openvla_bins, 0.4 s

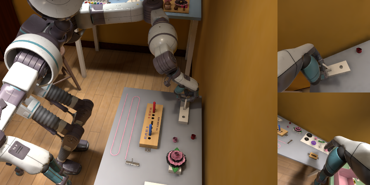R -266 236 725, 0 72 69, 96 20 -20, 119, tips 21 -14 152, 30 130 154, 6 130 155. L 232 41 1292, 0 72 69, -100 2 -2, 0, tips 24 -47 133, 28 -65 135, 8 -53 89. Camera 988, 0 -72 -69

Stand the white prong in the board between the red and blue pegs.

128 128 128 128 128 128 255 128 128 128 128 128 128 128 128 128 123 105 103 128 128 128 0 127 130 129 128 127 129 128 128 124
